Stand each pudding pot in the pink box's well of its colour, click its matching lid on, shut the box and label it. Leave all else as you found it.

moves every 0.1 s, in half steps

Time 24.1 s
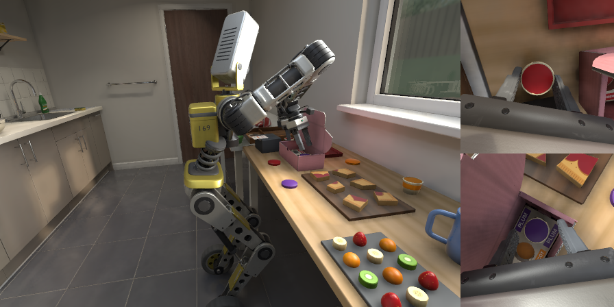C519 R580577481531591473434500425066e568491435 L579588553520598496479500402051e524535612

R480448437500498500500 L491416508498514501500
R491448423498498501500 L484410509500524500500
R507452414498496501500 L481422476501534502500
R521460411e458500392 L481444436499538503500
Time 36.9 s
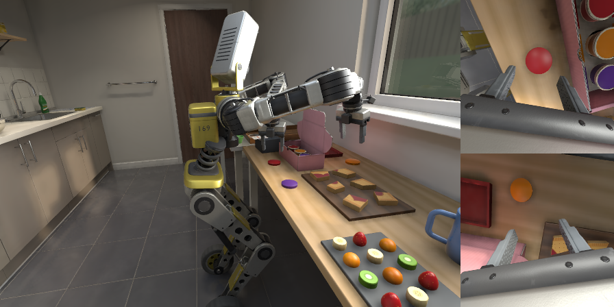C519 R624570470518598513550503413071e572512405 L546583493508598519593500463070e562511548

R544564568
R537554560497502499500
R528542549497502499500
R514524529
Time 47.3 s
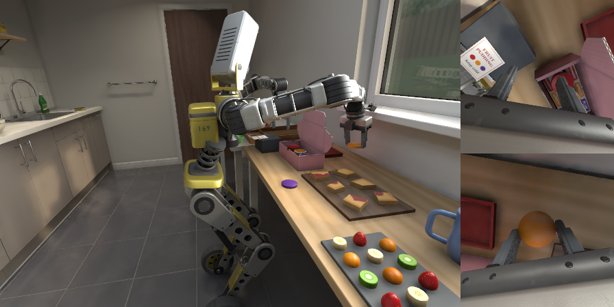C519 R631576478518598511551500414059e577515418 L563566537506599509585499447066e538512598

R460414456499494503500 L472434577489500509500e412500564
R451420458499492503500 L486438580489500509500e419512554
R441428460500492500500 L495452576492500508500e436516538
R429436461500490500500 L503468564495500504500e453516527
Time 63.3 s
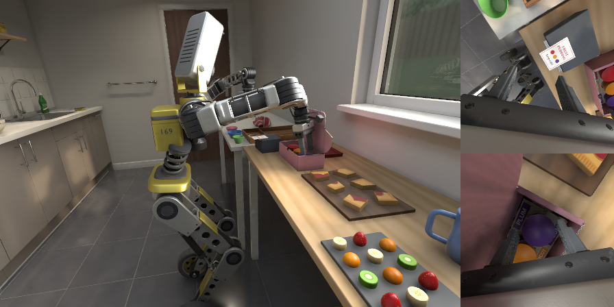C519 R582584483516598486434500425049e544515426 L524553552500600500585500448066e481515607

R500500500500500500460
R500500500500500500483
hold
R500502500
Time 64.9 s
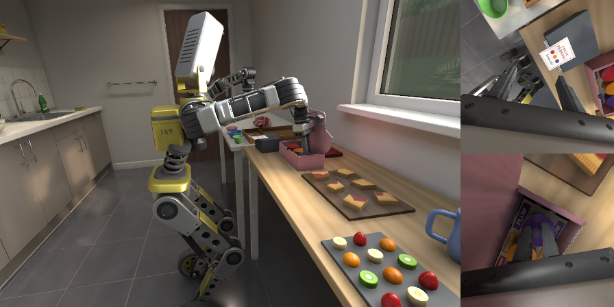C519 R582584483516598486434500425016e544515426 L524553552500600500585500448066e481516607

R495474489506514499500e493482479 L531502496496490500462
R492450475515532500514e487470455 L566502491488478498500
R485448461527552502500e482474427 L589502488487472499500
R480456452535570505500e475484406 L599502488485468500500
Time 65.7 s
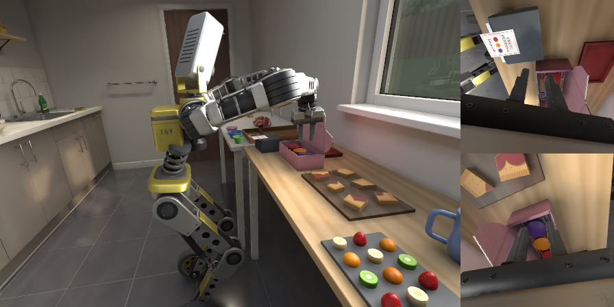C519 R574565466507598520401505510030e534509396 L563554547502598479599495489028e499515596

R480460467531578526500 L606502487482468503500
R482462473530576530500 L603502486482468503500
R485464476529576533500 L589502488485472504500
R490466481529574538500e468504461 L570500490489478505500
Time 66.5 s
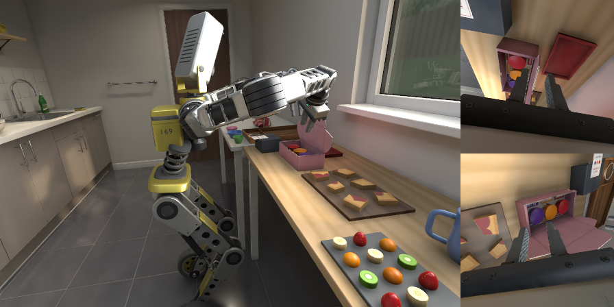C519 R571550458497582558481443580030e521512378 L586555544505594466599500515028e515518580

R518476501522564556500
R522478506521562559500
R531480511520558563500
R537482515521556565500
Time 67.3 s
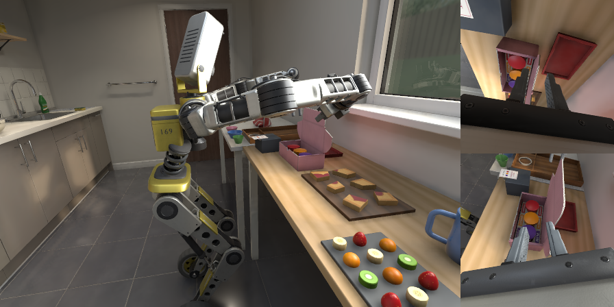C519 R589542465488552584590471531030e529515386 L586555544505594466599500515028e515517580

R560494529514534564500
R551498524511526552500
R530498513506516530500
hold
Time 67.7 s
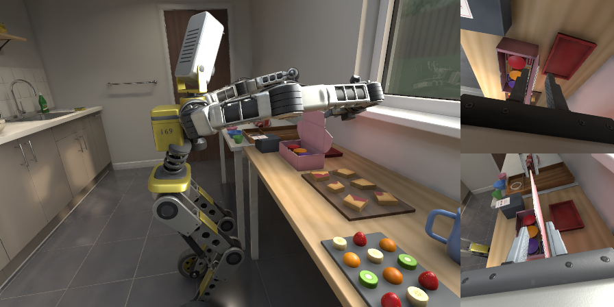C519 R598542470487542590599501514030e537518397 L587555544505594466599500515028e515518580

hold
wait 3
R500500500
L502500499
hold
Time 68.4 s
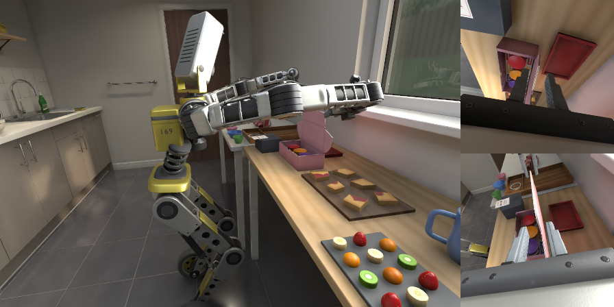C519 R598542469487542590599500514030e537518396 L587555544505594466599500515028e515517580

hold
hold
R498510520 L501524493
R496520541 L504550483500502500500
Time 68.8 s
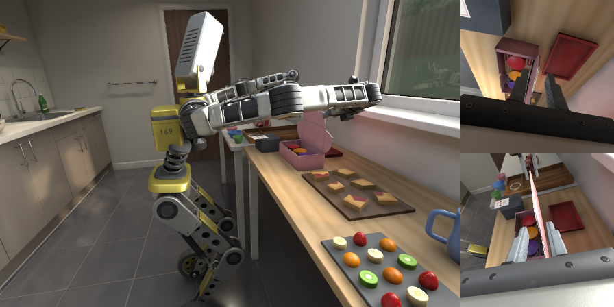C519 R597543472487542590599500514030e537518397 L587558543505594466599500515028e516518580

R492526553 L505558481
R493526555 L503552481
R493524551 L502530490
R495520544 L501510497
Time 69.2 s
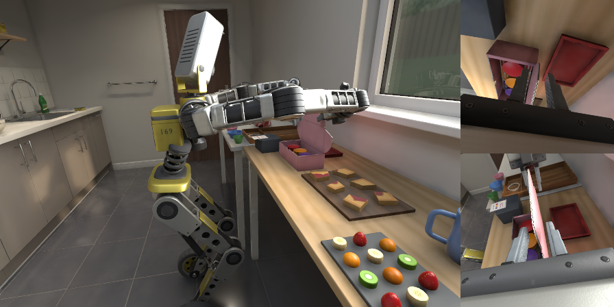C519 R596549484487542590599500515030e539520401 L588567540505594466599500514028e517523580

R497512523
R499504507
hold
R500500500501498502470 L500500500499500503472
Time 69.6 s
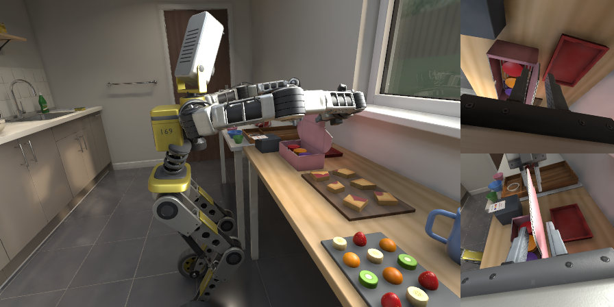C519 R595550486487542590599500515028e540520402 L587567540505594466599500514028e517523580

hold
R500500500500500500500 L502500499500500500500
R499500498 L500500500
hold
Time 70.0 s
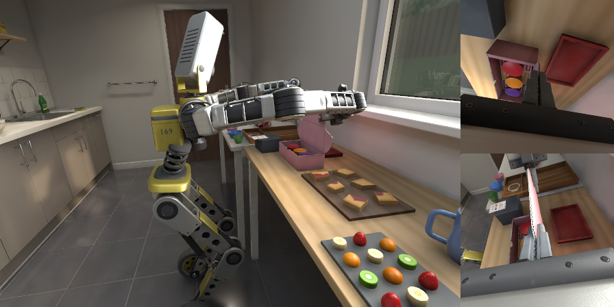C519 R596550486486542590599500515002e540521402 L588567540504594466599500514002e517523580

hold
R495500498503500477500
R490502498506500452500
R488504497508500438500
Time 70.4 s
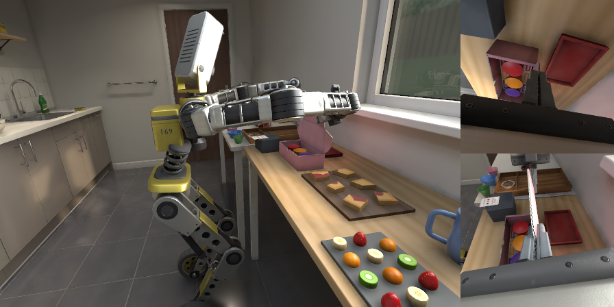C519 R594550486496541591596477514002e537521397 L588567540505594466599500514002e517523580

R488506497510500431500
R488508497511500428500
R488510497511500428500
R490512498511498428500
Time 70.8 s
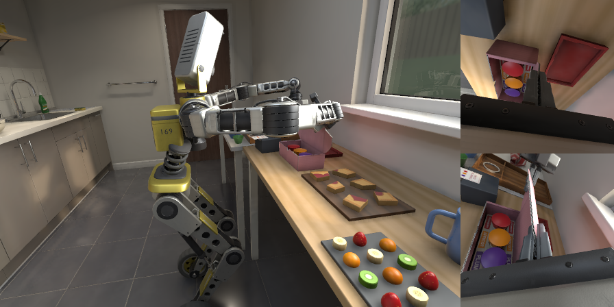C519 R591551486516530594571430510002e531527385 L588567540505594466599500514002e517523580

R492514497511498428500
R493514499511500428500
R493516499511500430500
R496516500510500433500
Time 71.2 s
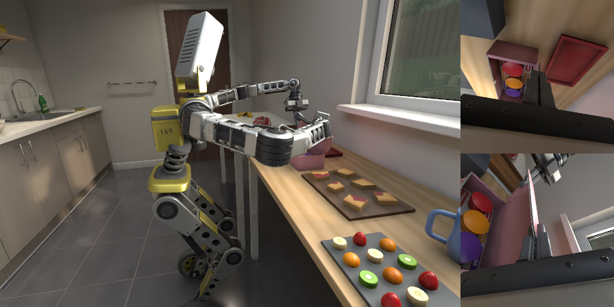C519 R589554485527510596524403503002e526543380 L588567540505594466599500514002e517523580

R498516501508500433500
R500514500509500435500e482586514
R500514500509500440500
R502512499507500449500
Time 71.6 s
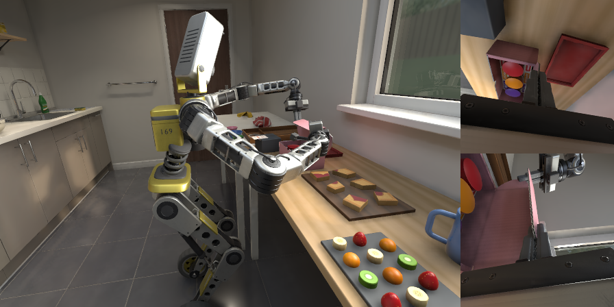C519 R590557485527490596477403497002e522562382 L588567540505594466599500514002e517523580

R503508501506500463500
R501502502501500497500
R498494501494500533500
R498488501491500556500
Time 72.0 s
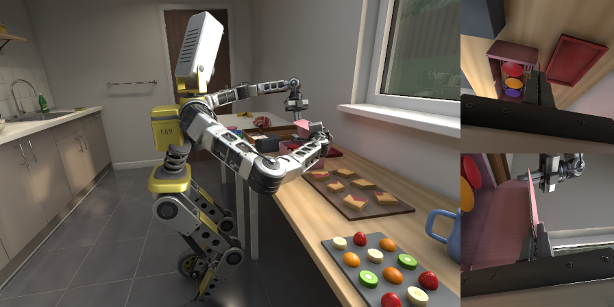C519 R590557485528494596485401498002e522563383 L588567540505594466599500514002e517523580

R498486501490500567500
R500484500489498572500
R503484501490498574500
R504488500492500567500
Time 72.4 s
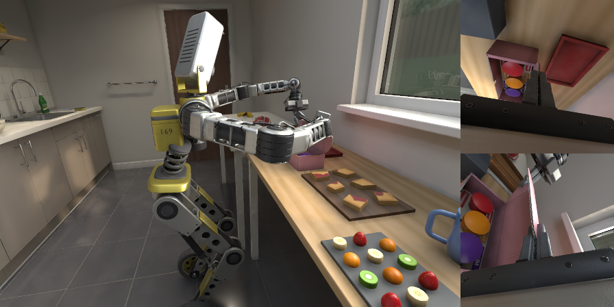C519 R590553485525517595539408506002e527541380 L588567540504594466599500514002e517523580

R504490500492500553524
R503494501496500530500
hold
R500500500
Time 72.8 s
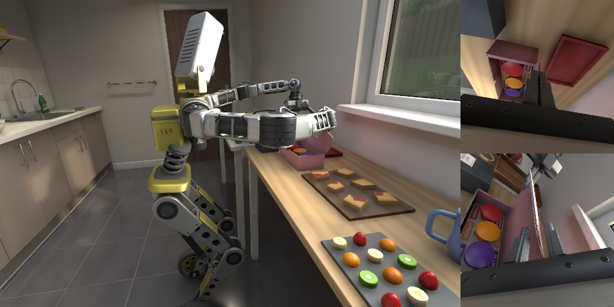C519 R590552485521524595556417509026e529533381 L588567540504594466599501514002e517523580

R499498494
R493492468500500500500
R486484443499498498500
R490482437488494483503
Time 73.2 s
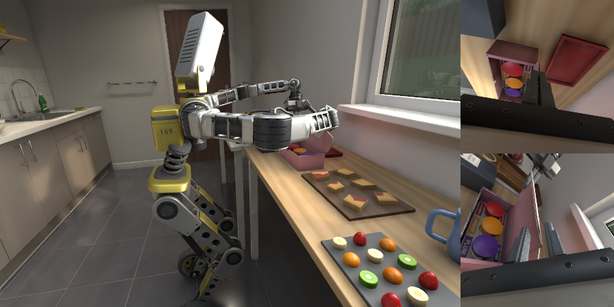C519 R589550477521525595554416510026e525532377 L588567540504594466599501514002e517523580

R497484447474486465500
R503492466464478452500
R510498483459472444500
R513502490457466440500e518466523
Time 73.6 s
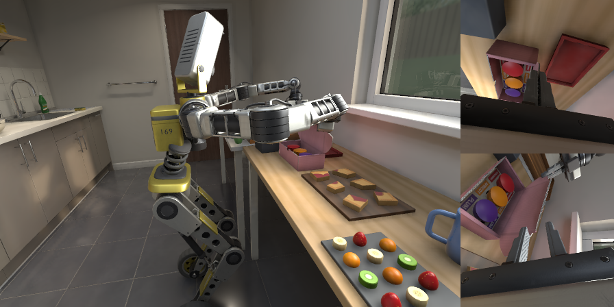C519 R590549470517543588514410541029e523527376 L588567540504594466599501514002e517523580

R515504489458460442500e519472524
R514506487459456446500e523478529
R512508488460454447500e523484529
R512508488461450449500e522482532
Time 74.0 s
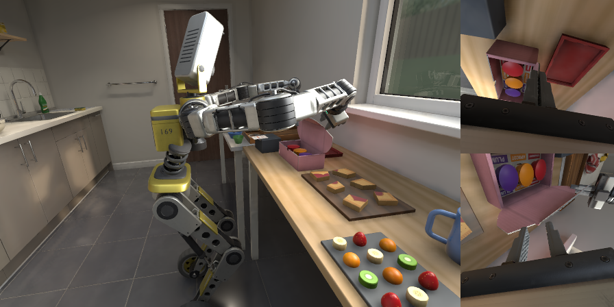C519 R593550467511564576461432562029e528522382 L588567540504594466599501514002e517523580

R512510488462446453500e524482535
R512510488463444455500
R512510486465440458500
R512510486466436462500
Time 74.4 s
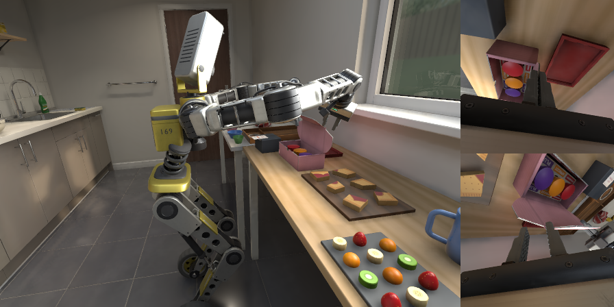C519 R596552464504580560418469548029e533519390 L588567540504594466599501514002e517523580

R513510486468434466500
R513510486470432470500
R512508486472430475500
R509506490477438482500
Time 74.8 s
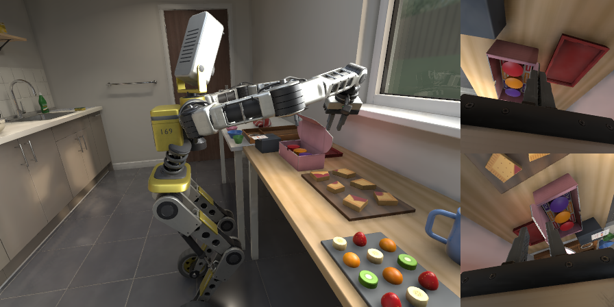C519 R598554461496591541400495503029e539517401 L588567540504594466599501514002e517523580

R508504492481450486500
R504502494490472491500
R501500497497492497500
hold
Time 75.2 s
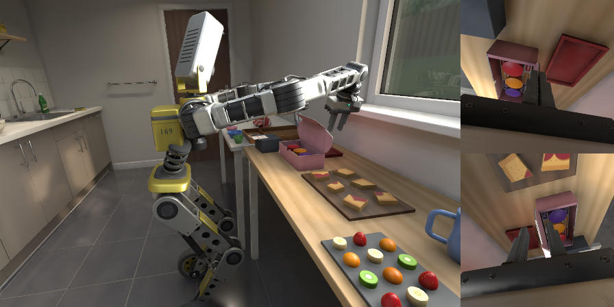C519 R599555460494594534401499485029e540516407 L588567540504594466599501514002e517523580

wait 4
R501500502
hold
hold
hold
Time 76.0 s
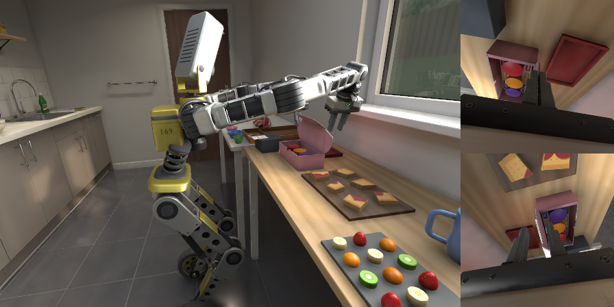C519 R599555460494594534401499485029e540516407 L588567540504594466599501514002e517523580

R499526509
R497550519501498502500
R498558520
R499552518
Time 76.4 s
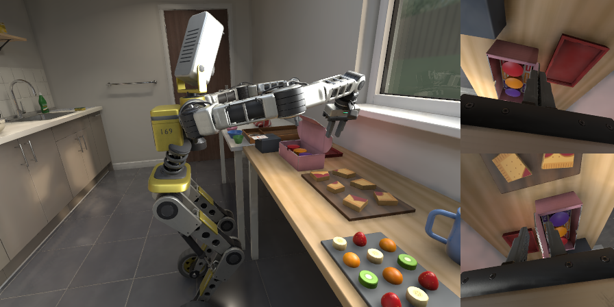C519 R599563463493594534401499484029e541520407 L588567540504594466599501514002e517523580

R498532510
R499510503
hold
R500500500498500501471
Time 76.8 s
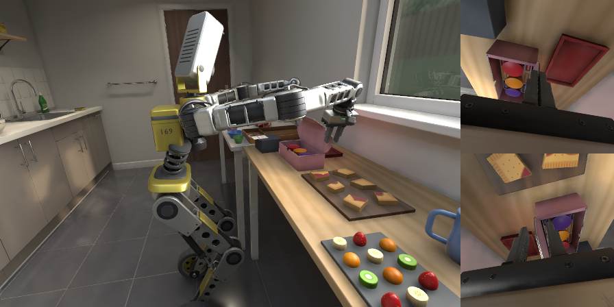C519 R599567465493594534401499484029e542522407 L588567540504594466599501514002e517523580

R500500500
R500498500500500500500
hold
hold
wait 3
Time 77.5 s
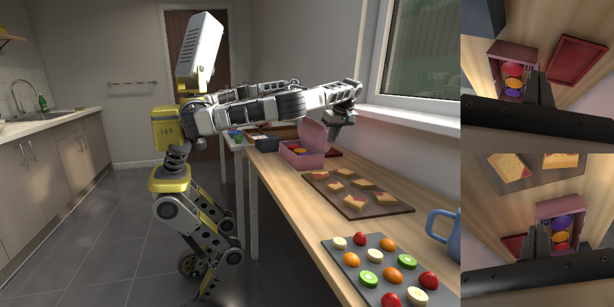C519 R599567465493594533401498484002e542522407 L588567540504594466599501514002e517523580

hold
hold
R493498499500516500500e493488483 L493500499501484502500
R487496499500536500500 L486500497501464502500
R477496501500556500500 L479500492501442502500e466482538
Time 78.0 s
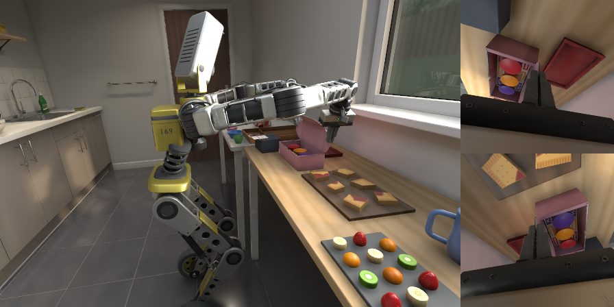C519 R597567465500594533400499503002e540520404 L586567540510594467594501533002e515523583

R471498504500572500500 L473500488501426502500e464472537
R467498510499582498500 L471500482503418501500
R468498516501586497500e476456480 L473500477502416499500
R470500522501584497500e483450501 L476502473502416499500
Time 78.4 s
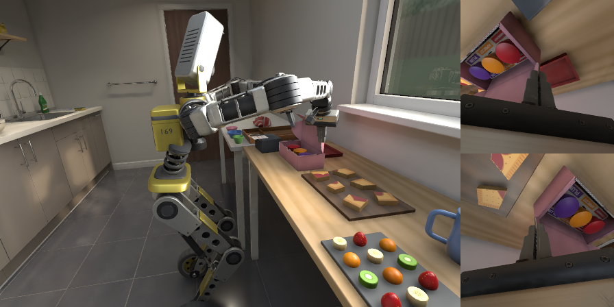C519 R590567467521594527421500561002e534513395 L580567535529594481557499582002e507516590

R472500525501584497500e492452521 L478502470499416498500
R475502528502584495500 L484504468498418496500
R479502528503580492500 L488504466499420492500
R484504524506568489500 L489506470497432488500
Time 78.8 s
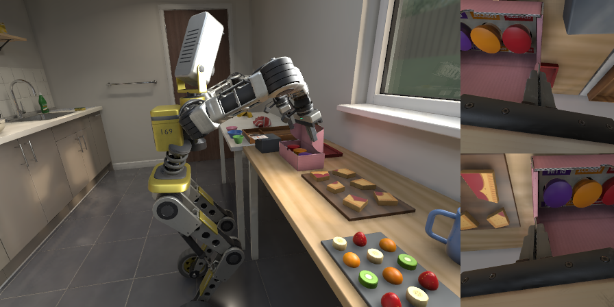C519 R584568473538592511471501596002e533503402 L577568528540592501499499600002e509509584

R486508519508552483500 L492508475497448484500
R485510511506534478500 L489512485499466478500
R484512503506514473500 L483516492502486473500
R484516498504502470500 L481518497504498470500
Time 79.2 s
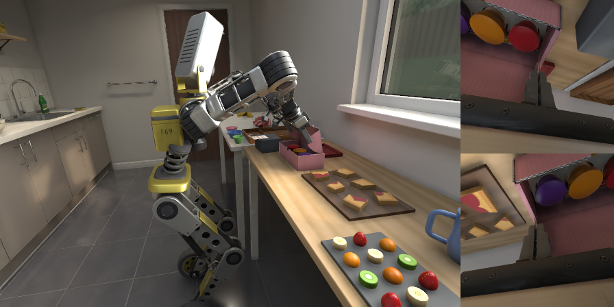C519 R581571474556582506491499600002e533499406 L574570525556582511479501598002e511506580

R486518497504500468500e499496503 L484520498504500470500
R488520497504500468500 L487522499504502468500
R488520497504498468500 L487524501506502467500e509512496
R490520498502498469500 L489524500506502469500
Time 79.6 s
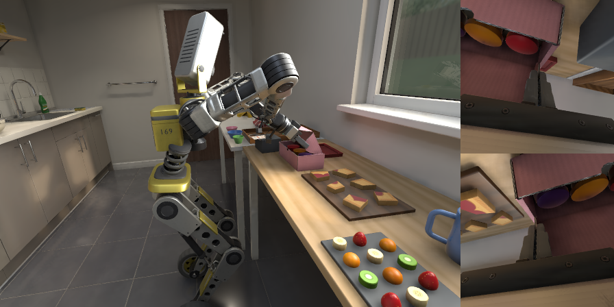C519 R578575474575565510489498599002e534501407 L571575525575565513482502598002e511508581

R493518499503498471500 L492522501505500472500
R496516500502498475500 L494518501505500476500
R496512500503498481514 L496514500505502481500
R497506499502500488500 L498510501502502488500
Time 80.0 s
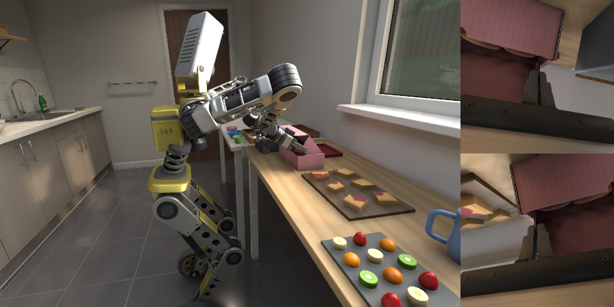C519 R577578474585551512487498599016e538507409 L569578525585551514483502599002e515513579

R498502501500500496500e502500510
hold
hold
R485492496
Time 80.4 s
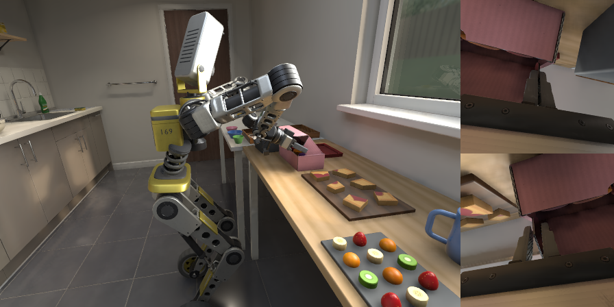C519 R576578473586550512487498599016e539507411 L570579525586550514483502599002e515514579

R465478489
R463476474493496505500
R480486458483492512540e472486440
R485490470471484523540e471496436
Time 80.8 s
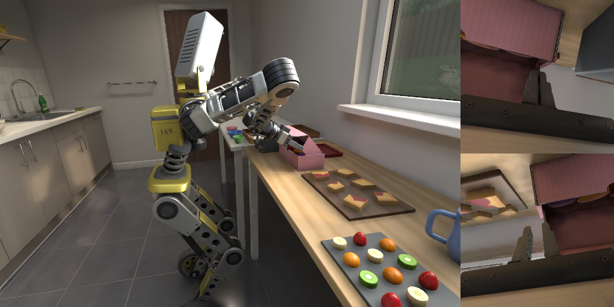C519 R570574467582556511483506598034e534504403 L569579525585550514483502599002e515514579

R478488501460472533540e473474472
R476480521453462538518e472448505
R474472526455458541500e473442518
R473464524459456541500e477454517
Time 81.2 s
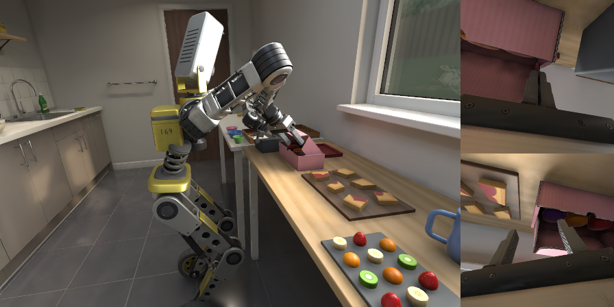C519 R565569471559580508451528583067e528495401 L569579525585550514483502599002e515514579

R474458526462452543500e486470517
R475454528466448543500
R479450528471446543500
R484448529476444545500
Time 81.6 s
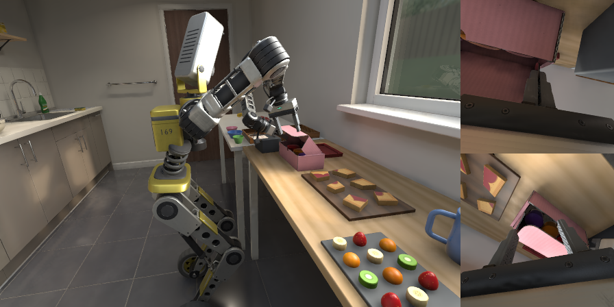C519 R560558477528596504416523549067e527491406 L569579525585550514483502599002e515514579

R490446533480442545500
R504456535486440543500
R522472541492438543500
R541502541496446536500e538536584
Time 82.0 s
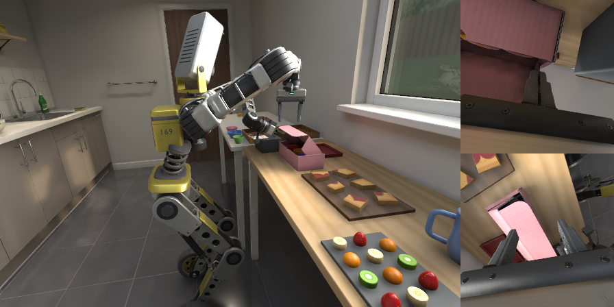C519 R562549486494600499400494505067e534496418 L569579525585550514483501599002e515514579

R557538541498458527500e534546585
R557556532501472517500e529552573
R547556523501484508500
R531540511501492502500
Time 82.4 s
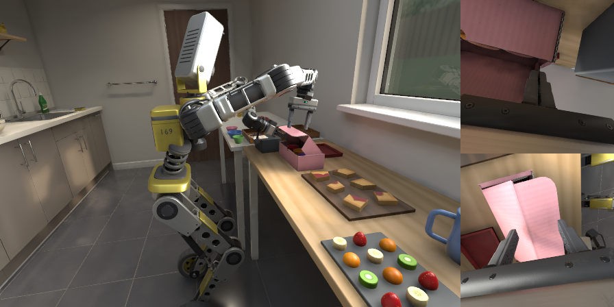C519 R573560492482598497403482486067e541506434 L569579525585550514483502599002e515514579

R514518503
hold
hold
R500522500
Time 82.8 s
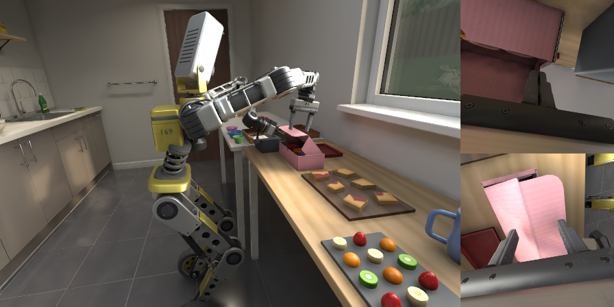C519 R574562492483598497403482485067e541508436 L569579525585550514483502599002e515514579

R497540499 L500500500500500500514
R497530499
hold
hold
